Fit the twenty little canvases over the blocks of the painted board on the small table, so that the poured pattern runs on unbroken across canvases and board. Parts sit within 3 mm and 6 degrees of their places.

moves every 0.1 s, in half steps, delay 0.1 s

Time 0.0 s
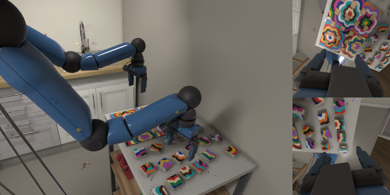C530 R539633384500600500566500425094e466600365 L494620486500600500566500425094e420576459

hold
B501500501
B505499505
L500500500 B511498510
B516498514
R505502504 B520497518
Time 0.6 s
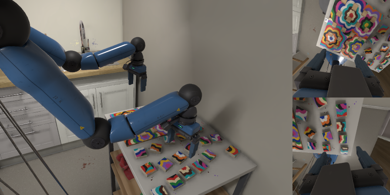C530 R542633390500600500568500426094e470600369 L495620491500600500568500426094e422576463

B523497522
B526497524
B529496526
B530496528
B530496528
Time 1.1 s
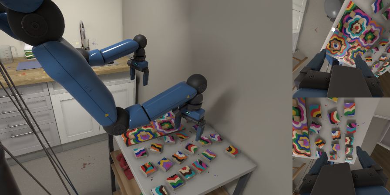C530 R553633415500600500574500433094e483600387 L496620511500600500574500433094e426576475

B529496527
B528496526
B526497525
B523497522
B519497518
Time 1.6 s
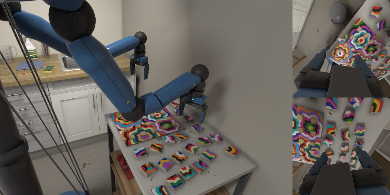C530 R562633444500600500581500441094e494600407 L496621533500600500581500441094e429576489

B515498514
B510499509
B505499504
hold
hold
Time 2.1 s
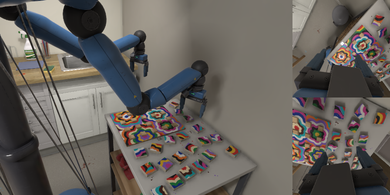C530 R564633450500600500582500443094e498600413 L495620537500600500582500443094e430576493

hold
hold
hold
R502502501500500500471 L499502502
R512504497501502498500 L491512496
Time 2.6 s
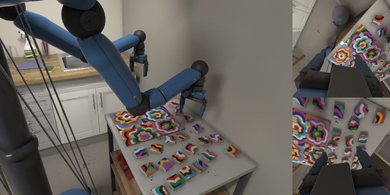C530 R564633450500600500582500443094e497600413 L495620537500600500582500443094e430576493

R527506490505504496500 L478526486
R560514479511506491500 L449554468
R595526468517510487500 L424576452
R617534458522514484500 L405580441
R628536457523516482500 L397570438
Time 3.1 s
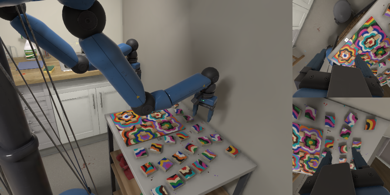C530 R584639443509599512578500437065e505597409 L479636528500600500582500443094e415594483

R633538456522518479500 L393556437
R632536457521516478500 L394540438
R618532460518514478500 L394528438
R598526467516512482500 L394520438
R560516479509508487500 L393514437
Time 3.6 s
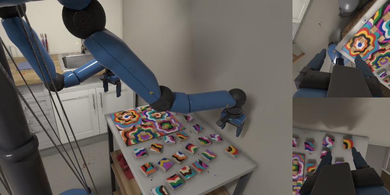C530 R618649432529592528568501426065e522585403 L447647508500600500582500443094e387608465

R530504489 L393510437
R511500495502502497500 L394506438
R503500500501502498500 L393504437
L393504437
L394502438
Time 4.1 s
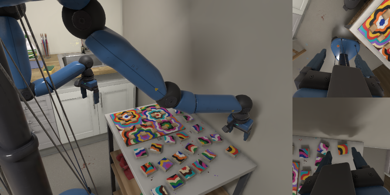C530 R621650431531591528567500425065e525583402 L417648491501600500582500443094e359609444

L397500438
L397500438
L394502438
L396502439
L407500445
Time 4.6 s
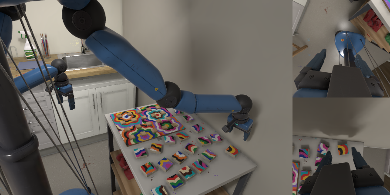C530 R621650431531591528567500425065e524583402 L391648476500600500582500443094e338595415

L422500454
R503500500 L451500469
L478500486
L492500497
hold
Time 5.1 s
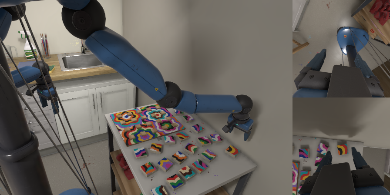C530 R621650431531591528567500425065e525582402 L379648468500600500582500443094e342585397

hold
hold
hold
hold
hold
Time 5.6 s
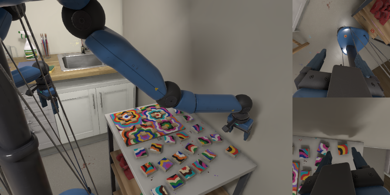C530 R621650431531591528567500425065e525582402 L379648468500600500582500443094e342585397

R500500497
hold
hold
hold
R500504500 L500502500
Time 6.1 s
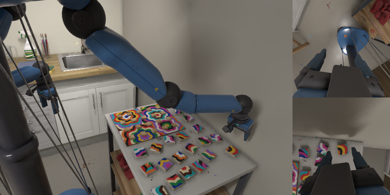C530 R621650431531591528567500425065e525583402 L379648468500600500582500443094e342585397

R500516500e500516500 L500514500e500516500
R500530500e497536500 L500532500e500534500
R499544502e500544500 L500544500e500544500
R502552501e502540501 L500550500e500542500
R500550500e502540501 L500550500e500542500
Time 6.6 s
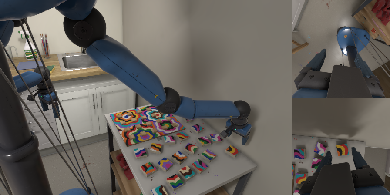C530 R621660431531591528567500425065e525591402 L379658468500600500582500443094e342594397

R500542500e500542500 L498544499e500542500
R500540500e500542500 L498540499e500542500
R500538500e498542499 L500538500e500542500
R500528500e496544499 L500530500e500542500
R500514500e496530499 L500514500e500526500
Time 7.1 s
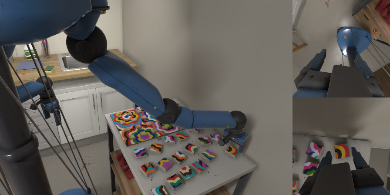C530 R621671431531591528567500425065e525603402 L379669468500600500582500443094e342605397

hold
hold
hold
hold
R498516499
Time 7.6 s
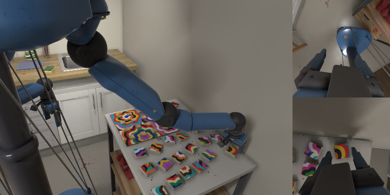C530 R621671431531591528567500425065e524604402 L379669468500600500582500443094e342606397

R498532499500502500500
R498532499
R500522500501500498460
R500510500501500498460
R498502499500500500460
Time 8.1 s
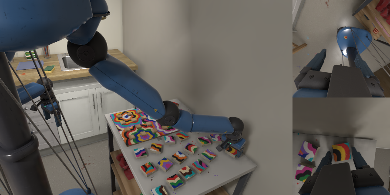C530 R621677431532590528566500425064e526603402 L379669468500600500582500443094e342606397

hold
R500500500500500500460
R500500500500500500490
R500498500500500500490
R500480500500500500490
R499462502
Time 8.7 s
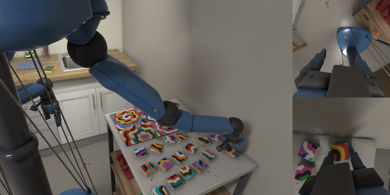C530 R621676431532590528566500425053e525604402 L379669468500600500582500443094e342606397

R489462505
R475472511500502500500
R444482526500504500500
R415488539500504500500
R393492549500506500500
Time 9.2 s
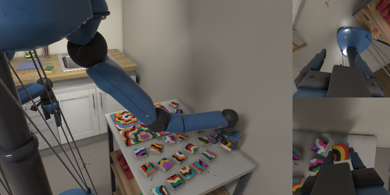C530 R609669436533590527564500423053e511615403 L379669468500600500582500443094e342606397

R382492553500508500500
R379494555500506500500
R380496556502506501500
R381494555500508503500
R381492555499508502500
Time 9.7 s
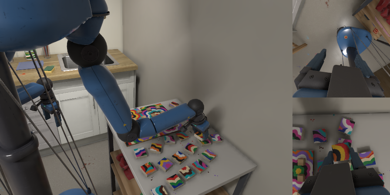C530 R576666451535590525558500419053e484628403 L379669468500600500582500443094e342606397

R381490555500506500500
R381488555502506501500
R381494555502506501500
R380500556500506500500
R380504556500506500500
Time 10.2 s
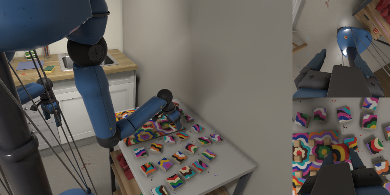C530 R543664466537590522553499415053e466631398 L379669468500600500582500443094e342606397

R381504555502506501500
R381504555500508503500
R381506555500508503500
R380508556502506501500
R383510556502506501500
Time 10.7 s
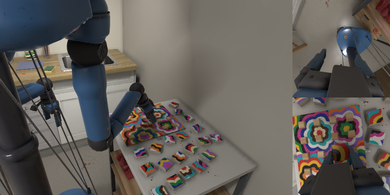C530 R510665480538590520547500411053e461631396 L379669468500600500582500443094e342606397

R395516550499506502500
R412522543499504502500
R443518528
R473508513502500501500
R489502505
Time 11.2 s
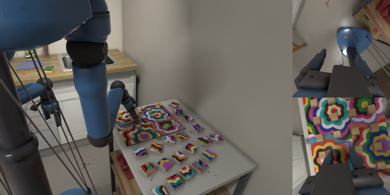C530 R491669489539590518543500410053e461631400 L379669468500600500582500443094e342606397

R496500502
hold
hold
hold
hold
R500500500
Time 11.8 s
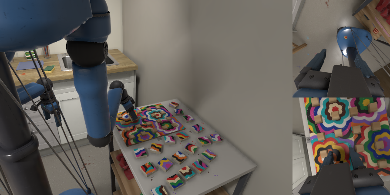C530 R490669490538591519544500410053e461631401 L379669468500600500582500443094e342606397

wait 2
R500514503
R499528504501500498500
R499528502
R498522499500500500510
R501518498500500500505
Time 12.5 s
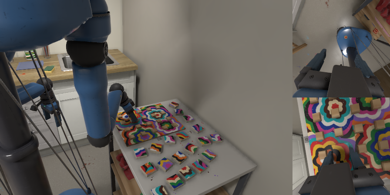C530 R490673490539590519543500410053e461631400 L379669468500600500582500443094e342606397

hold
hold
hold
hold
hold
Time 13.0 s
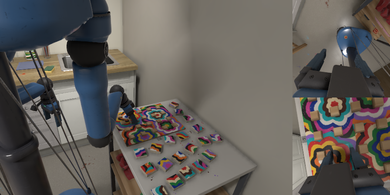C530 R490676490539590519543500410058e461631400 L379669468500600500582500443094e342606397

hold
hold
hold
R499480502
R500462500
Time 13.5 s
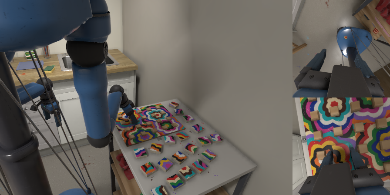C530 R490674490539590519543500410058e461631400 L379669468500600500582500443094e342606397

R511464495499500502500
R527478487496500505507
R560484472495498511500
R594486455494496515500
R617492444492496519500
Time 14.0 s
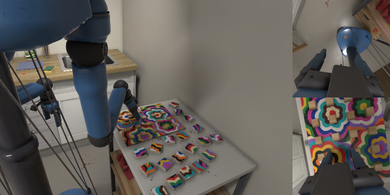C530 R500667486533593517545500410065e462631400 L379669468500600500582500443094e342606397

R627494441489498519500
R628496439488498521500
R628498439488496521500
R629502438489496519500
R627506441489496519500
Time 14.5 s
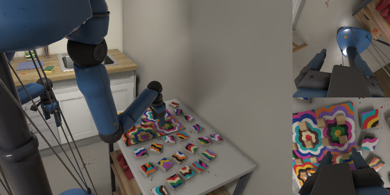C530 R538667467512599507548501412065e476629408 L379669468500600500582500443094e342606397

R613520446488496516500
R594530455491498513500
R560524472494500508500
R527512487495500504500
R508504496
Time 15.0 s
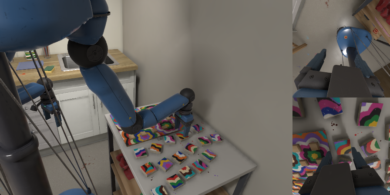C530 R559672457500600501549501413065e493623413 L379669468500600500582500443094e342606397

R503500500
R502500501
hold
hold
R500500500
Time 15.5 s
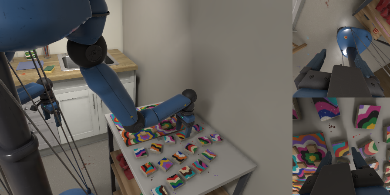C530 R560672457500600500550500413065e493622414 L379669468500600500582500443094e342606397

R500502500
R500518500
R499532502
R499532502
R500522500500500500460
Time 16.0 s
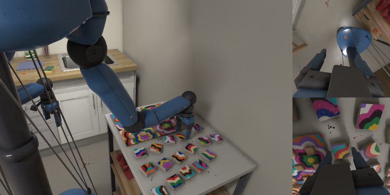C530 R560677457500600500550500413065e493623414 L379669468500600500582500443094e342606397

R500510500500500500460
R500504500500500500460
R500500500500500500460
R500500500500500500490
R500500500500500500490
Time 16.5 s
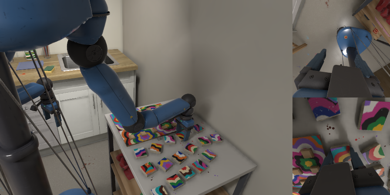C530 R560679457500600500549500413053e493622414 L379669468500600500582500443094e342606397

R500496500500500500490
R500478500
R498460499
R492456501500492500500
R481460506500478500500
